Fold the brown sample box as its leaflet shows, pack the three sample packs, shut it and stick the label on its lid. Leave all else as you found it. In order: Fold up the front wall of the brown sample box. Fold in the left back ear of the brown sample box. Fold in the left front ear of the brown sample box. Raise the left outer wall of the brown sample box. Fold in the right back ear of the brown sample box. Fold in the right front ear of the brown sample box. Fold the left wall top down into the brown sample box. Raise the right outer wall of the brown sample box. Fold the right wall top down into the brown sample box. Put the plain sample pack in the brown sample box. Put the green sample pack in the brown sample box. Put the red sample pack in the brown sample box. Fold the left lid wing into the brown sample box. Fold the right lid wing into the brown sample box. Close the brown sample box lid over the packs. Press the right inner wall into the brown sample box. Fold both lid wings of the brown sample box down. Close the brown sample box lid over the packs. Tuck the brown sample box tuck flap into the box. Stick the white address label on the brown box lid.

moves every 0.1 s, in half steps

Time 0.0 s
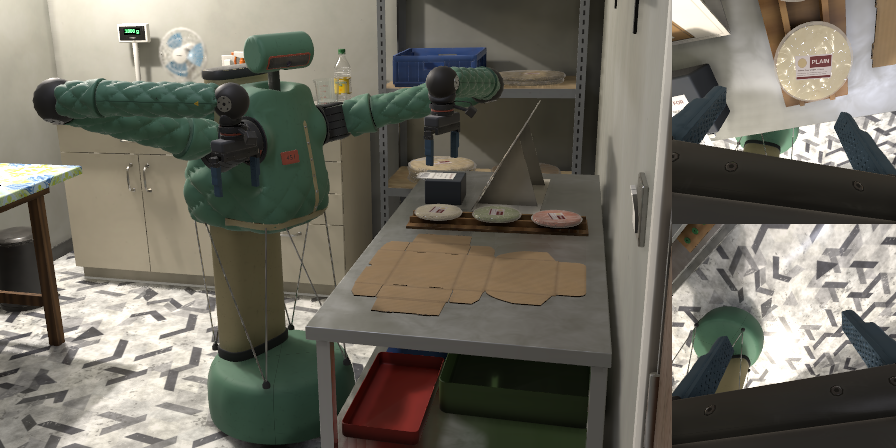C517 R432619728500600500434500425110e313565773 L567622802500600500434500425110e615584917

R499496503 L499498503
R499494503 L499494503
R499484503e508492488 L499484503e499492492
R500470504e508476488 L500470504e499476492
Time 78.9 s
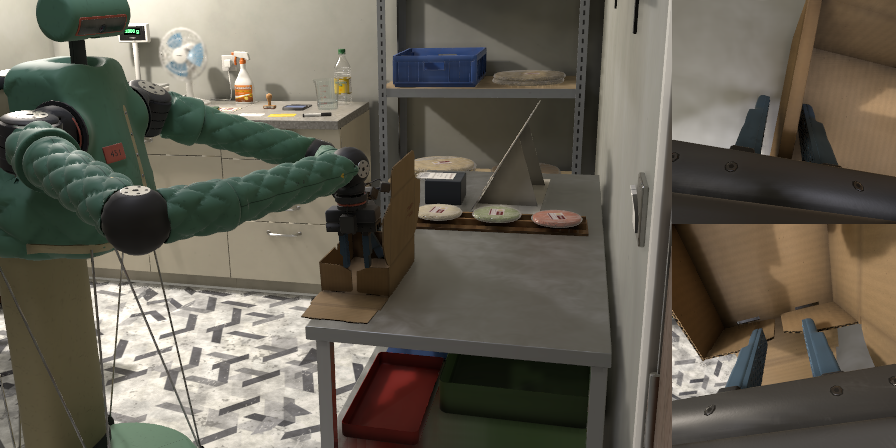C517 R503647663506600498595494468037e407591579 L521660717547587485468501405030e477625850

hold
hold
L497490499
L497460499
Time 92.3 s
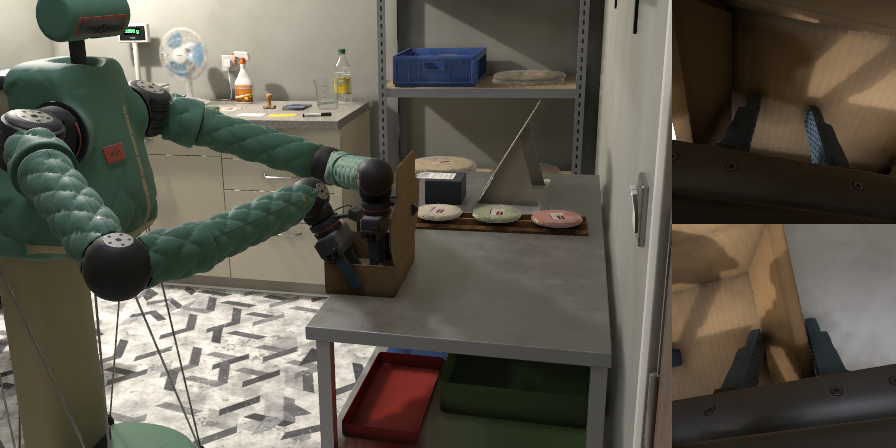C517 R505657664548586486472501404037e397610576 L516662704501600500468500405046e484626825

R493494483498500501463
R495494489
R498496494
hold
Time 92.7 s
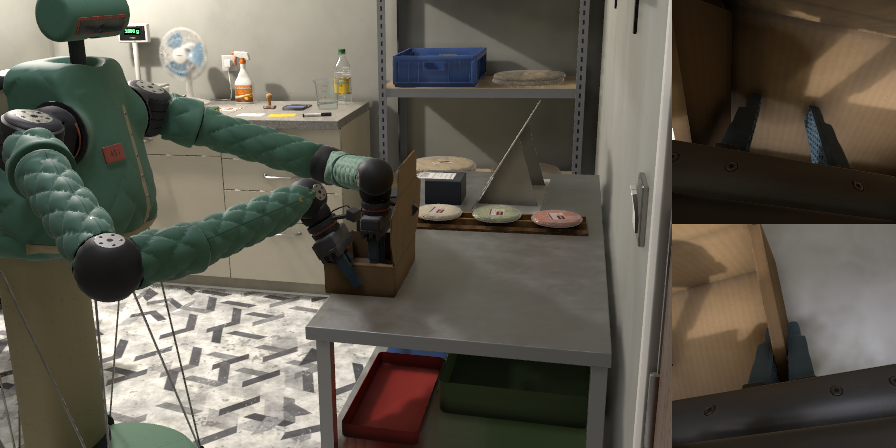C517 R504657661549586486472500404009e394610574 L516662704501600500468500405045e484626825

hold
R501498502500502500497
hold
R501500502
R501506502
R501512502e509502507
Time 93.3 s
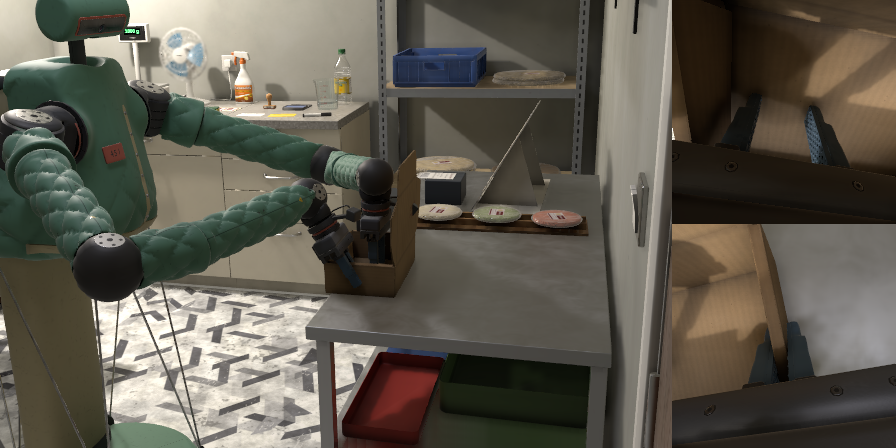C517 R504657661548586486472500404009e394610575 L516662704501600500468500405045e484626825

R501518502
R501520502500502500521
hold
hold
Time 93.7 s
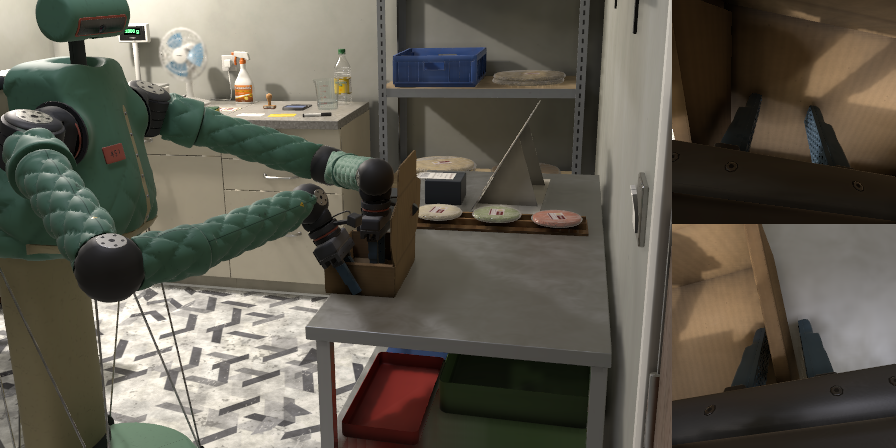C517 R504660661548587486472500404030e394610575 L516662704500600500468500405045e484626825

hold
R499476503
R499442503
R498416501
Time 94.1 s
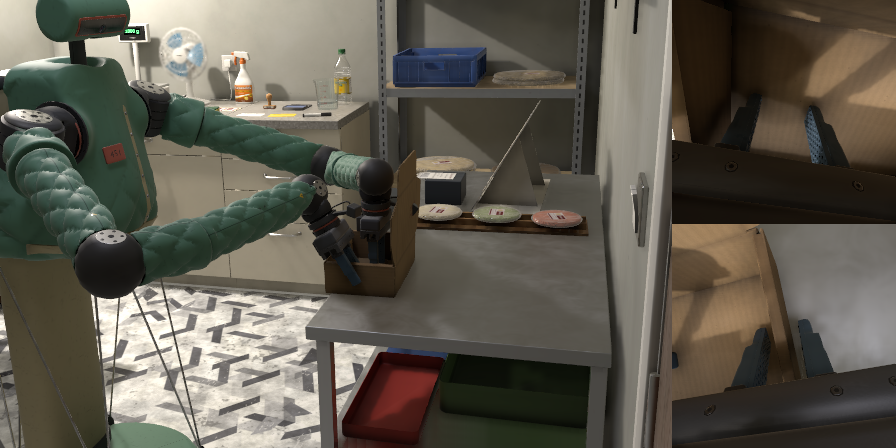C517 R504652661548586486472500404030e395608574 L516662704500600500468500405045e484626825

R498408501e515460500
R499428503491500504470
R501466506477500508500
R502500510475500508500
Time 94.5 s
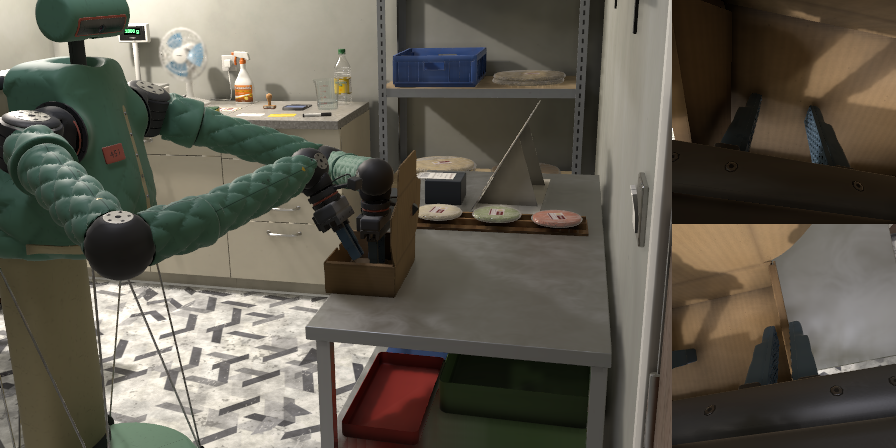C517 R504641662546586480472493404013e400601576 L516662704501600500468500405045e484626825

R502514506
R499520503496500502500
R497524499
R496524500 L494492501
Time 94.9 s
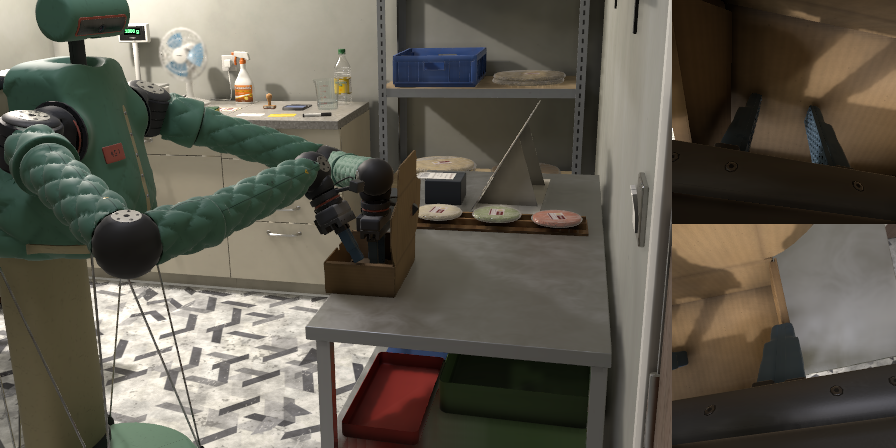C517 R505643662545585474472486405000e402601578 L516662704501600500468500405046e484626825

L491448504
R493506503507500501540 L489404509e519444505
R484472509521500498540 L488382518e527408517
R463454525524500494540 L486392539e523394538
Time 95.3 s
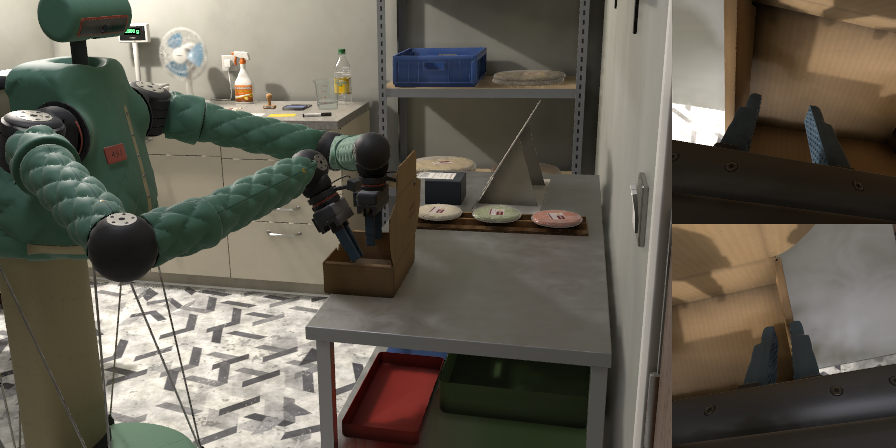C517 R503640663547586481472494404025e400601576 L514645707500600500468500405046e488615827

R438456544517500495540 L484406565e508416560
R421480560508500499540 L485428593e491452576
R419492565502500499525 L489450607e479476587
R427506568 L491462612
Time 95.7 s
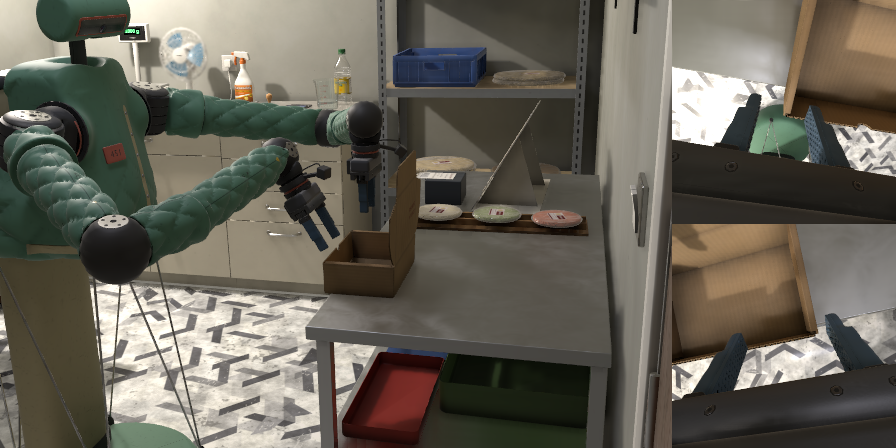C517 R487636675549586486472500404080e398602575 L511631726501600500468500405046e486602844

R438520570e528522525 L491468612
R463538570e538530534 L493476586
R489556570e548538547 L495486544
R510568565 L497496508
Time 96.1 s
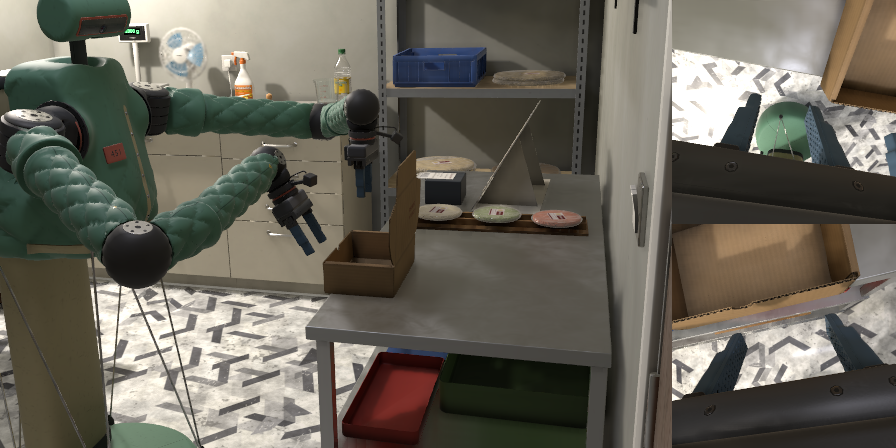C517 R481646690548586485472500404080e405607581 L510627740500600500468500405046e481599859

R519574564
R526554545
R537526515
R546502491e509496507
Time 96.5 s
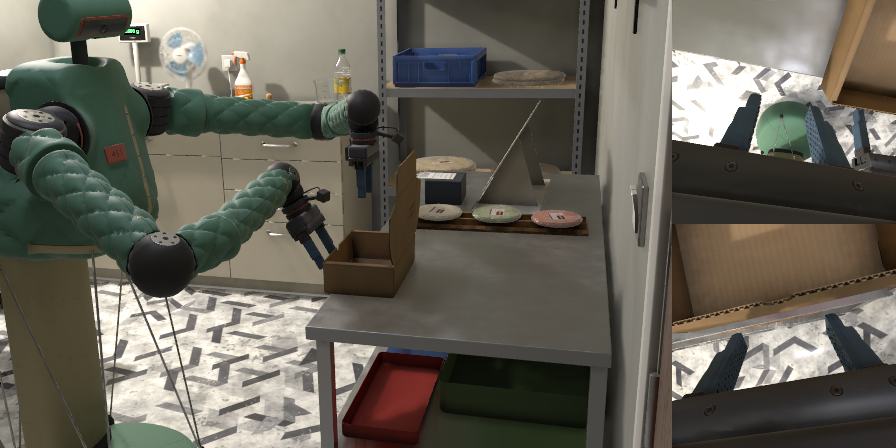C517 R489656697548586485471500404080e412615590 L511627740500600500468500405046e481599859

R545496483
R541496485
R539498485
R542498486
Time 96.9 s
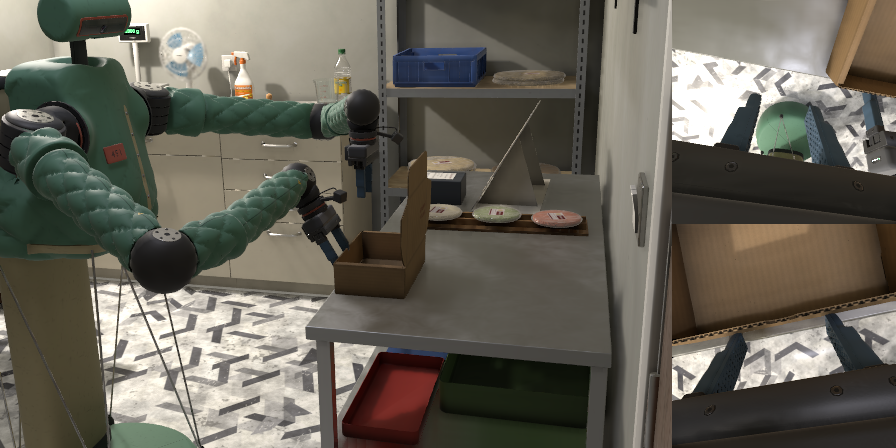C517 R498656694548587486472500404080e413613590 L510627740500600500468500405046e481599860

R542498486
R519490488
R478478490e490490487
R450470489e482486479
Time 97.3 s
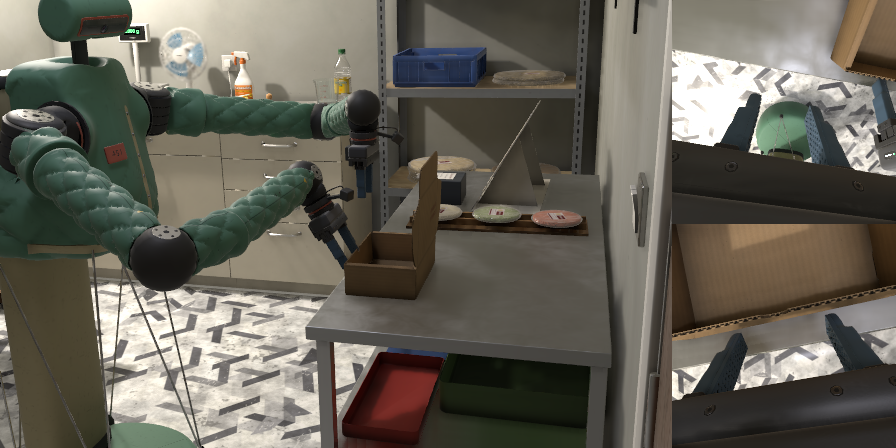C517 R501654692548586486472500404080e413612590 L511628740500600500468500405046e481599860

R440468491e480488478
R453474492
R479486496
hold
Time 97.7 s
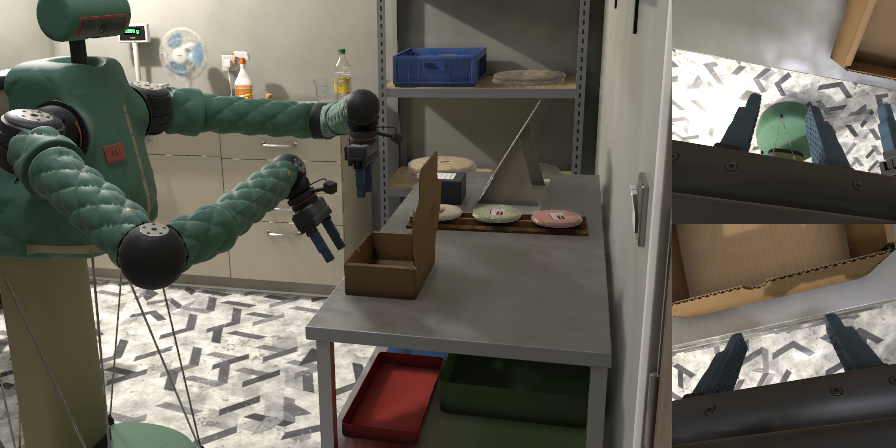C517 R492649690548586486472500404080e410609586 L510627740500600500468500405046e481599860

hold
hold
hold
R496496500
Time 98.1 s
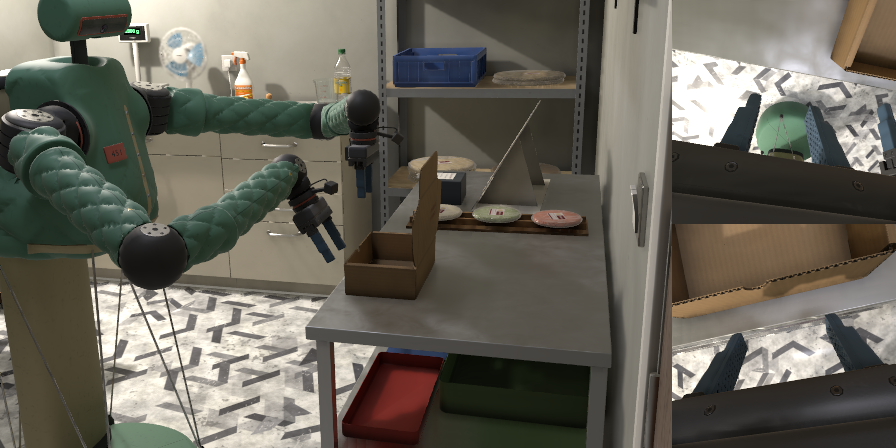C517 R492649690548586486472500404080e410609586 L510627740500600500468500405046e481599860

R494496496 L495494498
R496496495
hold
hold
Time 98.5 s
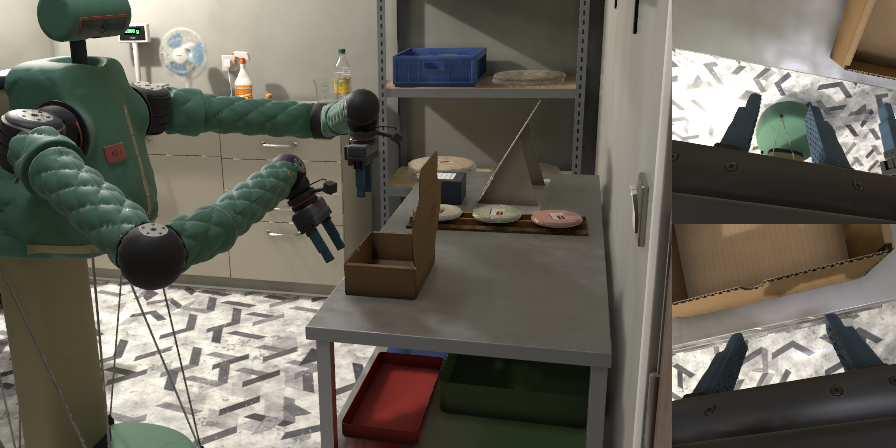C517 R492649690548586486472500404080e409609586 L510627740500600500468500405046e481599860

R482484464503500512500 L505500513490490496540
R467470427508500523500 L512502528481478491540
R459460409509500527500e437468444 L515502535477472488540
R459462409509500527500e439464450 L513502531477472486540
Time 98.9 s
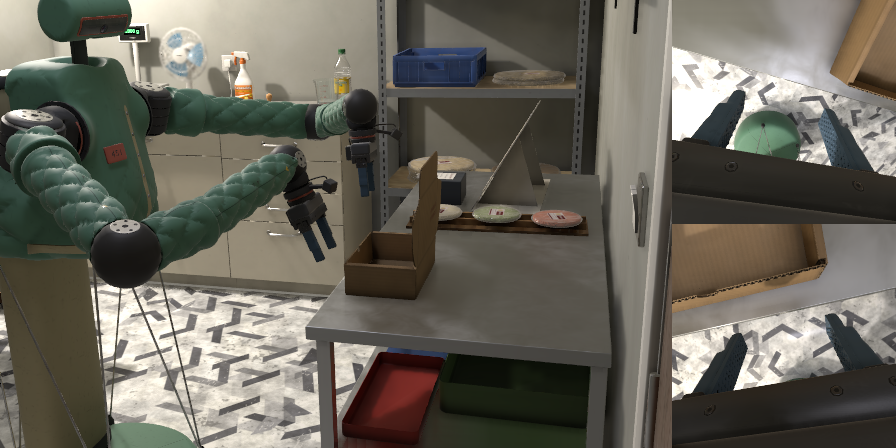C517 R485643676535593490472500404080e401605577 L513628745508599488482489402086e476601869

R462462410508500529500 L516502532477472486535
R462462410508500529500 L517502534477474488500
R462464412508500529500 L517504534477474488500
R462464410507502527500 L517502534476474489500
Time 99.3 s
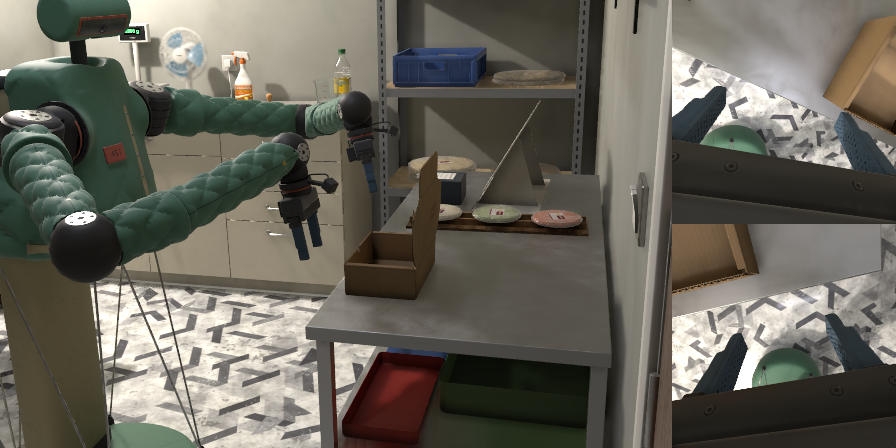C517 R478636657515599496472500404080e387599568 L517629753521594474500474404110e466603882

R459462409508502529500 L518502536475472487500
R460462417509500527500e455478476 L518500536477472486500
R476476449505500517500e477482486 L517502534477474488500
R491490480e499494498 L518502536477474488500
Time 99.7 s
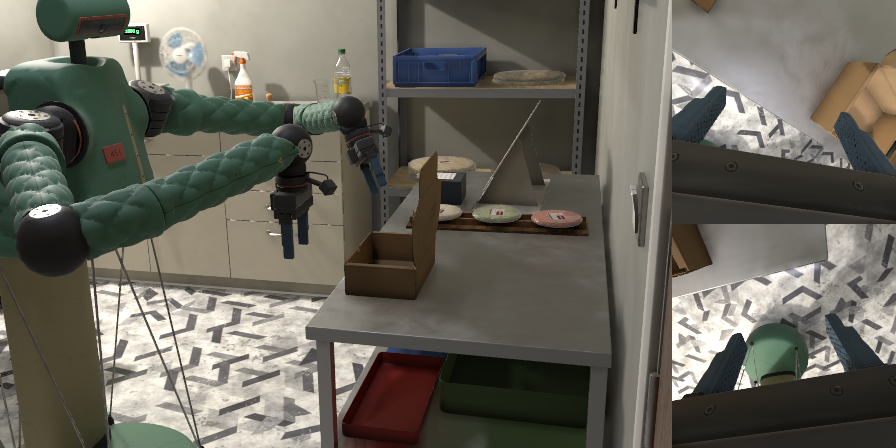C517 R472630643500600501472501404080e377593562 L521630760535587464516457411110e456604894

L518504538477472488500
L518502538477472486500
L518500538477472486500
L516500539477472486500
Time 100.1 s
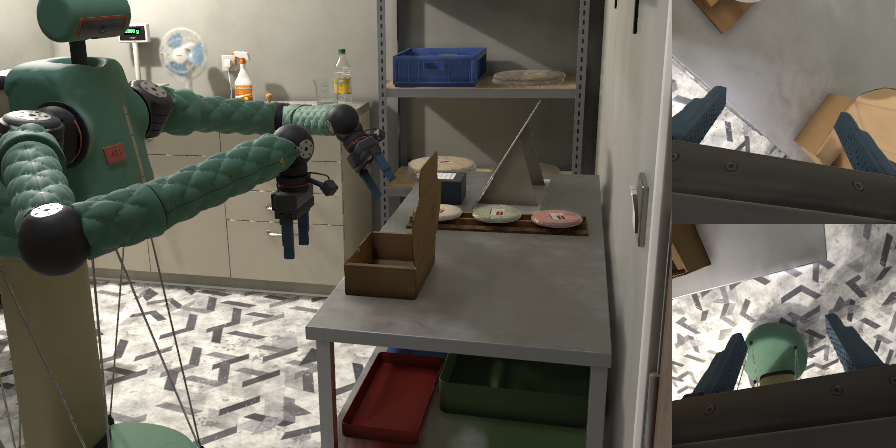C517 R472630643500600500471500404080e377593562 L525631768551576459528441424110e446604903

L516498539477472486500e461498532
L516500537477474488500e466496527
L516500539477474488500
L516500539477474488500
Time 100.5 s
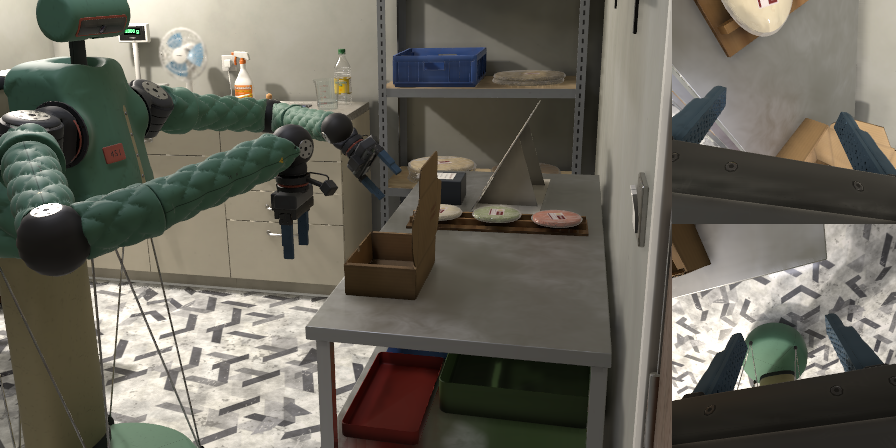C517 R472630643500600500471500404080e377593562 L529631777565564459535427442110e436602911

L516500539477472486500
L517500540477472486500
L517500540477472488500
L515498541477472488500
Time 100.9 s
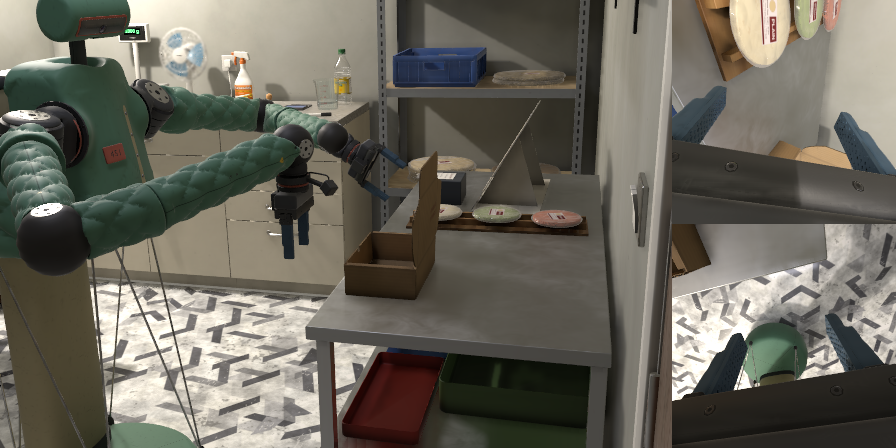C517 R472630644500600500471500404080e377593562 L534632786578551464538415463110e429602915

L515498539477474486500
L515498541477474486500
L515500541477472486500
L513498540477474488500e493516499
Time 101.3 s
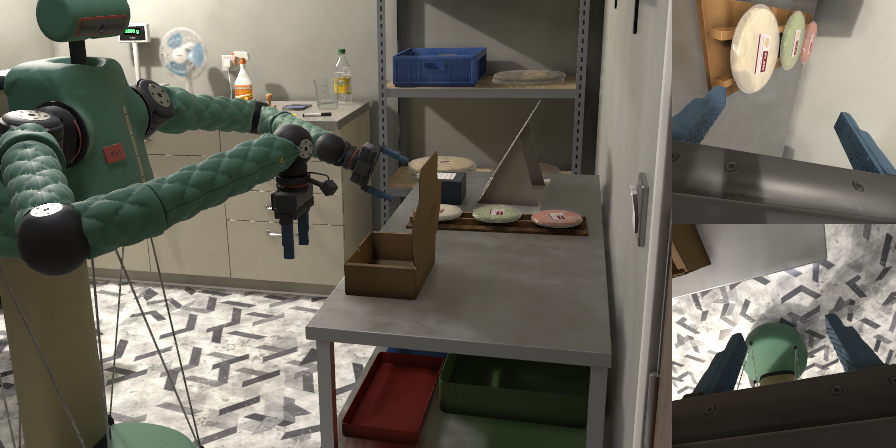C517 R472630644500600500471500404080e377593562 L537632793588539471535408483110e424604918

L506498524486484493500e499510498
L502496510
hold
L497496499
hold
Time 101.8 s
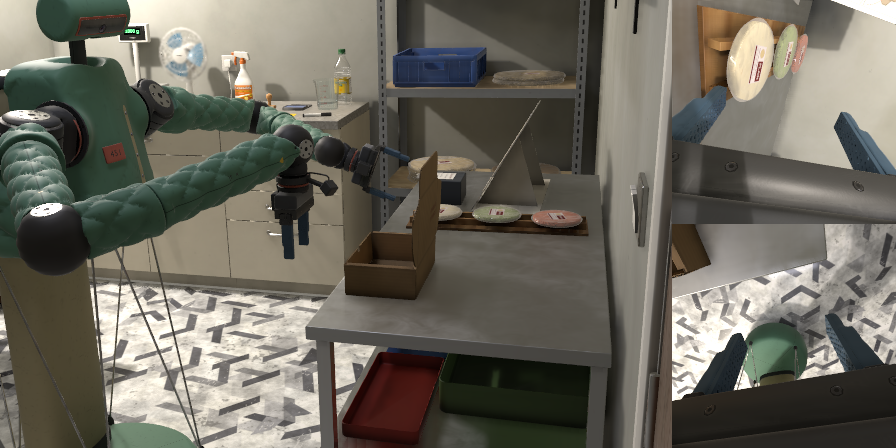C517 R472630643500600500471500404080e377593562 L538632797591534475533406491110e423604919

hold
L497498499
hold
L499498498
hold
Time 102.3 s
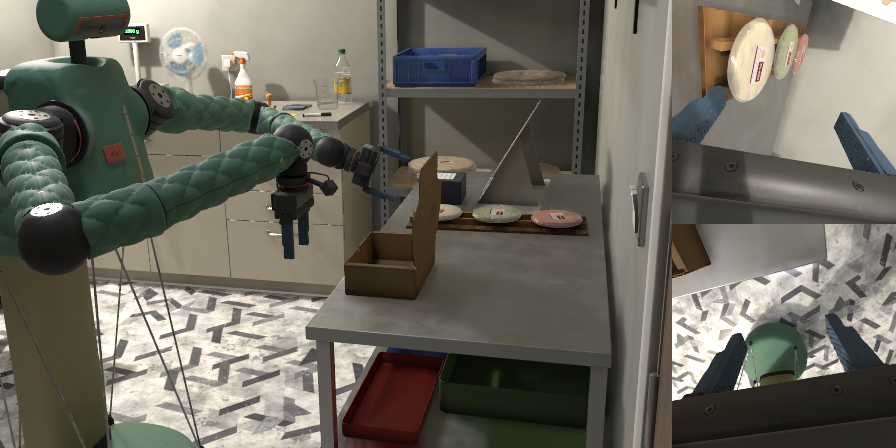C517 R472630644500600500471500404080e377593562 L538633797591534475533406491110e423604918

hold
hold
L519522494500498500500
L543548488e528572464
L554556484e525596457
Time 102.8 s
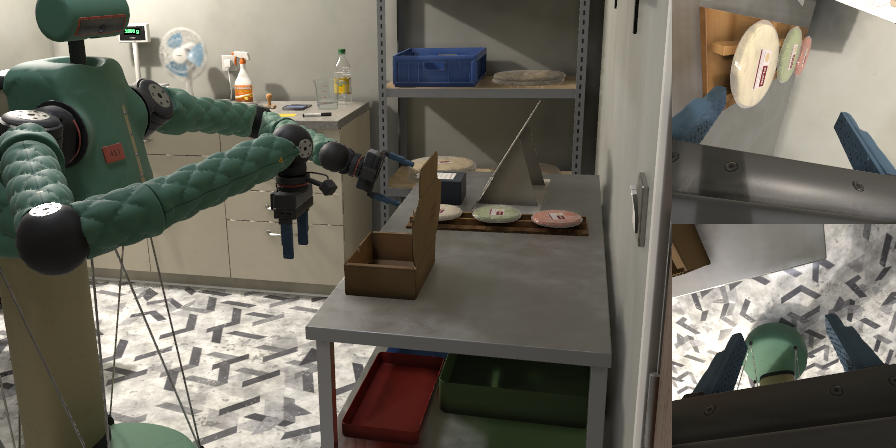C517 R472630643500600500471500404080e377593562 L543638795591535475533406491110e426610915

L548542486e518594455
L538524488e512586458
L533510490501498497500e513574460
L531502491e517552464
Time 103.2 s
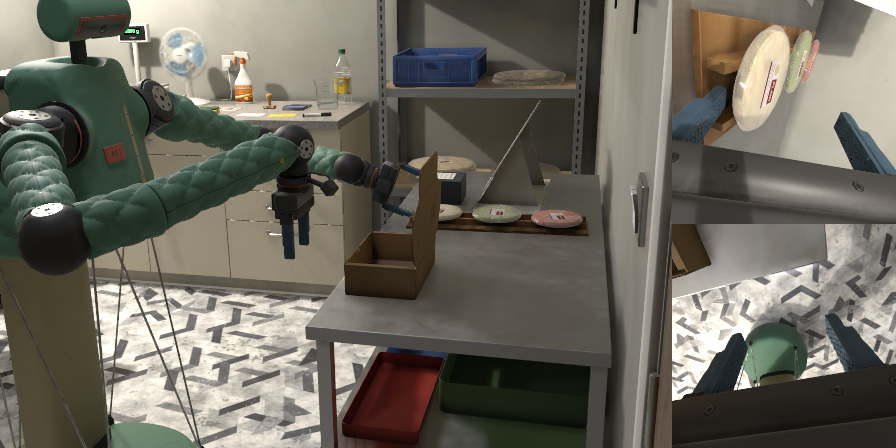C517 R472630644500600500471500404080e377593562 L552645793591534476533406491110e428626908

L527498491e521532472
L516496496500500500500e516516480
hold
hold
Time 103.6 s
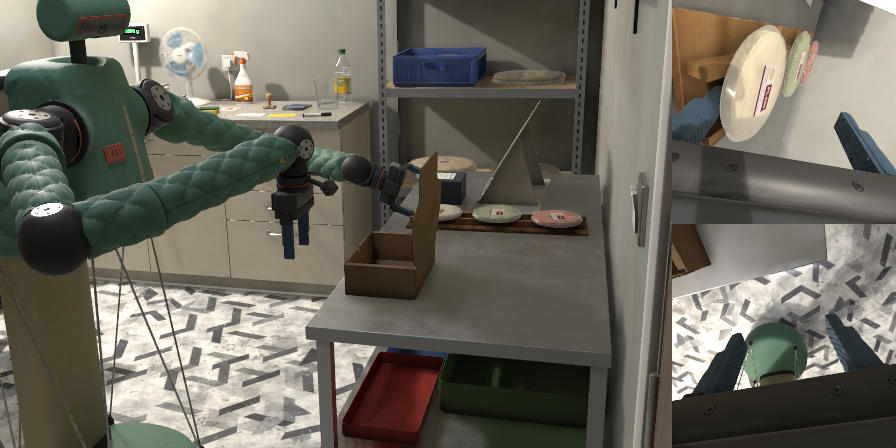C517 R472630643500600500471500404080e377593562 L557645792591534476533406491110e430629906

hold
L497496499500500500460
L497496499500500500460
L497496499500500500460
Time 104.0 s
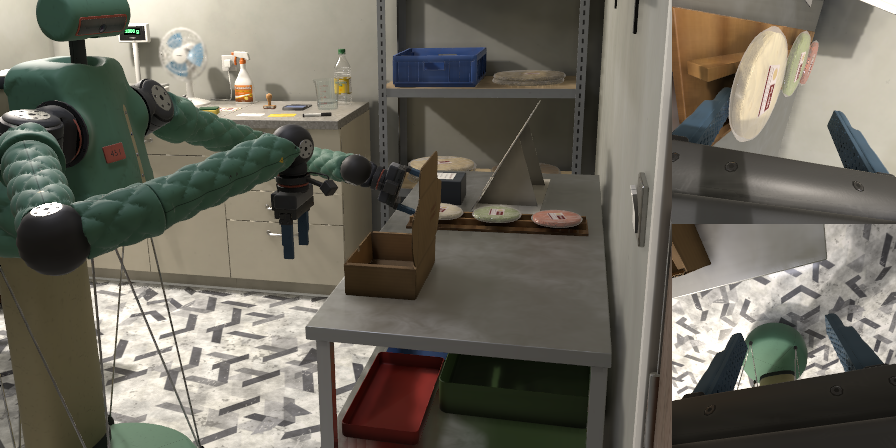C517 R472630643500600500471500404080e377593562 L556645792591534476533406491085e430629906

L497496499500500500460
L497496499500500500460
L497496499500500500460
L497496499500500500462
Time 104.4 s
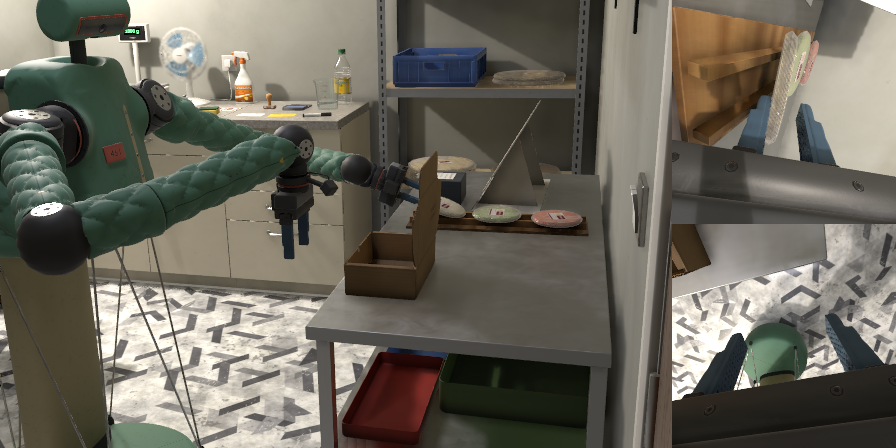C517 R472630643500600500471500404080e377593562 L556645792591534476533406491028e430629906

hold
hold
hold
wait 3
L486450497
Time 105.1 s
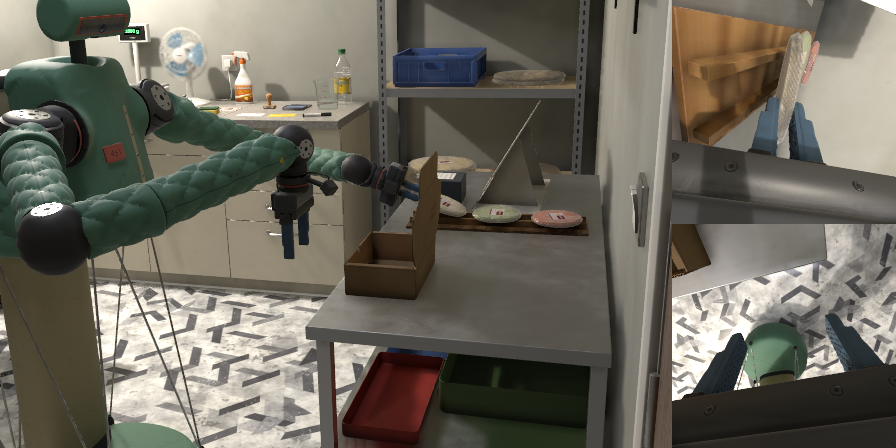C517 R472630643500600500471500404080e377593562 L556645792591535476534406491012e430629906

L471408493502504499500
L453400470505514502500e516450513
L438418446509522505500e522454506
L432436427509528507500
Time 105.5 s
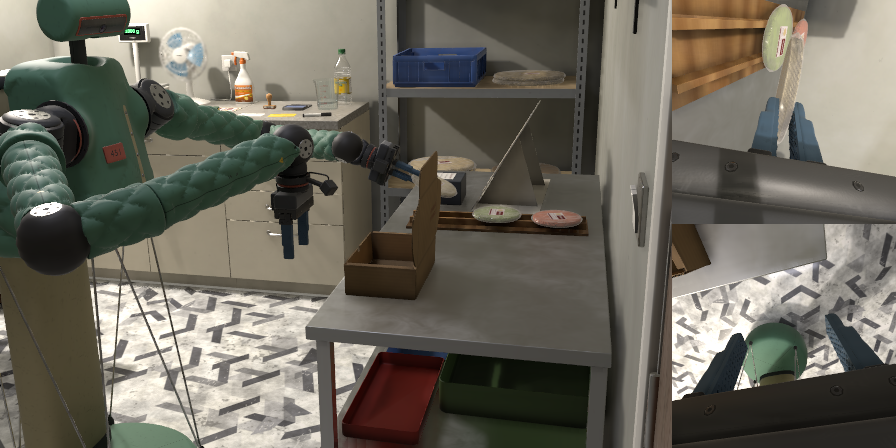C517 R472630643500600500471500404080e377593562 L548628786588538470535407485012e432619909

L431446414510532509500
L435456404511536511500
L443462396511536511500e557502456
L453470390510534509500e568512441
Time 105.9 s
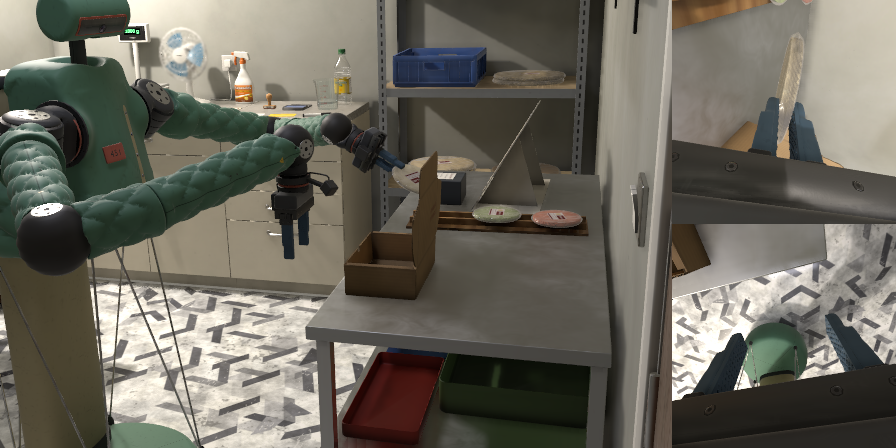C517 R472630643500600500471500404080e377593562 L536620770577546456536411471012e439616905

L459476383510534509500e575522427
L463482383510534509500e577522420
L466482384510532509500e577518415
L464482385510532509500e577514406
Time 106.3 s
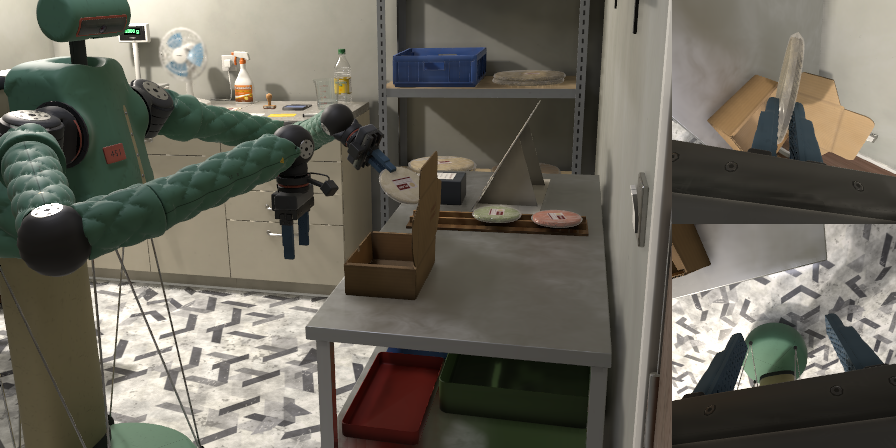C517 R472631643500600500471500404080e377593562 L528616743559556442533417454012e454619890

L464480385512532508500e578508402
L465482387512532508500e574504399
L466482389511534511500e570502394
L470488384511534511500e568500389
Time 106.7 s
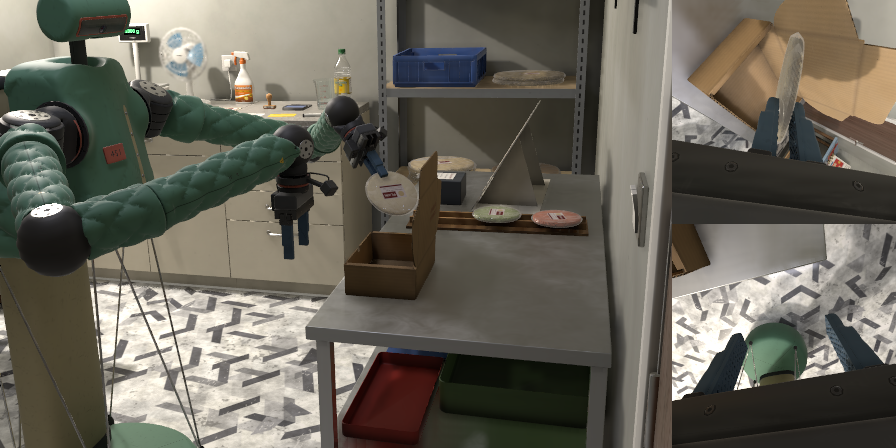C517 R472630643500600500471500404080e377593562 L520613719540565435525424440012e470619869

L483496388510532509500e561498387
L493506388510532509500e555500385
L505514394510532509500
L514522394510532509500
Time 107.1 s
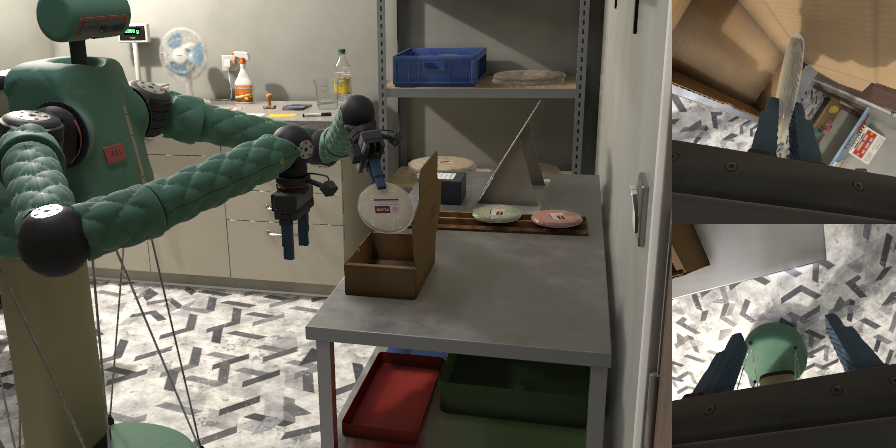C517 R472631643500600500471500404080e377593562 L519615695519573434515432429012e481618847

L517522402508530509500
L510514441505518507500
L501500482501506502500
hold
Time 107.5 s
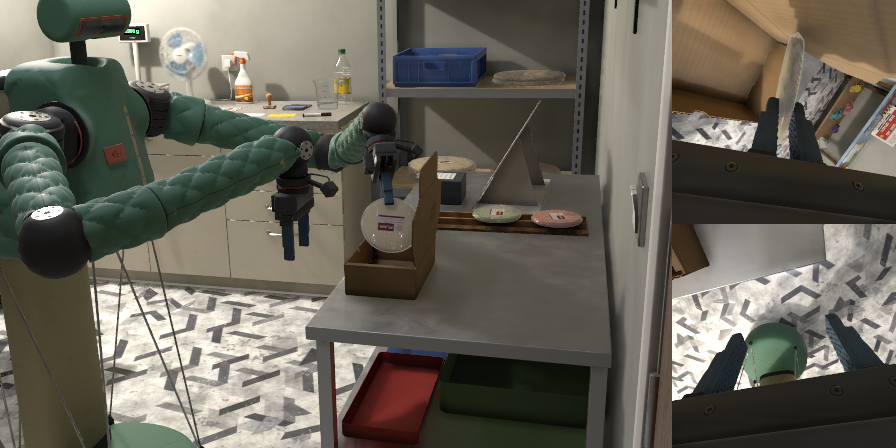C517 R472631643500600500471500404080e377593562 L522619681506577436507436424012e486618831

L499494507
R499496503 L500502504
L501528502
L499554503
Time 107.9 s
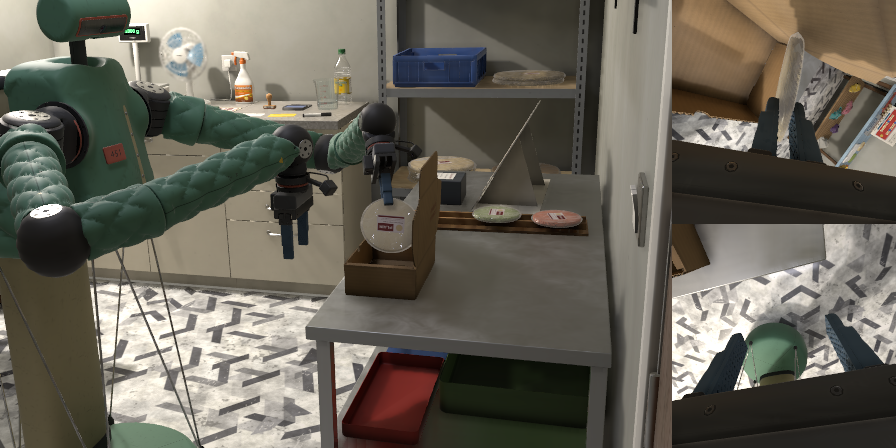C517 R472630643500600500471500404080e377593562 L522621681506576436507435424012e485619832

L498568505
L498566505e488530503
L498554505
L500536504
